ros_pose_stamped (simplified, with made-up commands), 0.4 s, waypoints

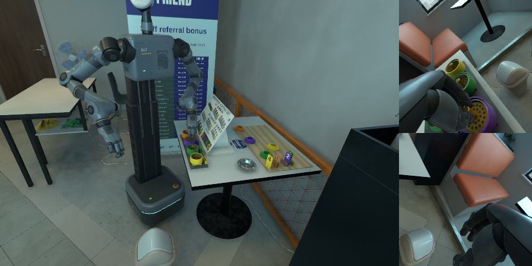R 374 -369 914, -1 -2 -100, 100 9 -1, 34, tips 17 22 123, 26 72 125, 6 72 124, -13 40 67. L 327 117 830, -2 -1 -100, -89 46 1, 4, tips 17 -37 123, 25 -60 125, 6 -55 124, -13 -42 57. Base. Camera 1244 -603 1484, -66 58 -48, 64 77 5
right_pose: {position: {x: 0.3743, y: -0.3690, z: 0.9140}, orientation: {x: 0.674, y: 0.738, z: -0.009, w: 0.003}}
right_gripper: {position: 0.0338}
right_thumb: {thumb_x: 0.0169, thumb_y: 0.0217, thumb_z: 0.1233}
right_index: {index_x: 0.0258, index_y: 0.0721, index_z: 0.1249}
right_middle: {middle_x: 0.0056, middle_y: 0.0719, middle_z: 0.1243}
right_ring: {ring_x: -0.0131, ring_y: 0.0403, ring_z: 0.0667}
left_pose: {position: {x: 0.3268, y: 0.1171, z: 0.8304}, orientation: {x: 0.519, y: -0.855, z: -0.001, w: 0.011}}
left_gripper: {position: 0.0037}
left_thumb: {thumb_x: 0.0170, thumb_y: -0.0372, thumb_z: 0.1233}
left_index: {index_x: 0.0247, index_y: -0.0602, index_z: 0.1249}
left_middle: {middle_x: 0.0056, middle_y: -0.0546, middle_z: 0.1240}
left_ring: {ring_x: -0.0135, ring_y: -0.0423, ring_z: 0.0569}
base: {forward: 0.0000, left: 0.0000, turn_left: 0.000}

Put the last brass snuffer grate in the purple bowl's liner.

right_pose: {position: {x: 0.3742, y: -0.3690, z: 0.9141}, orientation: {x: 0.674, y: 0.738, z: -0.009, w: 0.003}}
right_gripper: {position: 0.0345}
right_thumb: {thumb_x: 0.0171, thumb_y: 0.0215, thumb_z: 0.1235}
right_index: {index_x: 0.0259, index_y: 0.0726, index_z: 0.1248}
right_ring: {ring_x: -0.0133, ring_y: 0.0403, ring_z: 0.0668}
left_pose: {position: {x: 0.3270, y: 0.1168, z: 0.8208}, orientation: {x: 0.519, y: -0.855, z: 0.000, w: 0.011}}
left_gripper: {position: 0.0000}
left_thumb: {thumb_x: 0.0186, thumb_y: -0.0501, thumb_z: 0.1187}
left_index: {index_x: 0.0237, index_y: -0.0495, index_z: 0.1210}
left_middle: {middle_x: 0.0056, middle_y: -0.0515, middle_z: 0.1223}
left_ring: {ring_x: -0.0134, ring_y: -0.0424, ring_z: 0.0569}
base: {forward: -0.0002, left: 0.0000, turn_left: 0.000}
